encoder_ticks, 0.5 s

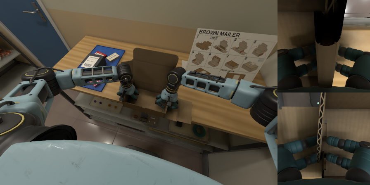R joints 80 20 -105 84 96 -77 -28, 412 -52 857, -25 0 -97, -1 100 0, 9, tips 19 -14 108, 19 12 108, -19 12 104, -19 -12 104. L joints 56 48 -79 108 -116 83 149, 417 176 852, 1 -1 -100, 0 100 -1, 8, tips 19 13 107, 19 -11 106, -19 -11 106, -19 12 107. Torso joints 739. Base. Head 17 57. Camera 113 21 1426, 52 15 -84, 29 -96 0
2955,2271,853,2999,3138,1168,1729,9,19,-14,108,19,12,108,-19,12,104,-19,-12,104,2686,2599,1153,3280,731,2989,3745,8,19,13,107,19,-11,106,-19,-11,106,-19,12,107,739,0,0,2048,2238,2700

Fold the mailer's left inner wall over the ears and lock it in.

2954,2268,856,2990,3141,1163,1724,9,19,-14,108,19,12,107,-19,16,108,-19,-17,109,2678,2588,1143,3259,723,2978,3740,5,19,13,107,19,-9,106,-19,-9,106,-19,9,106,738,0,0,2048,2237,2700
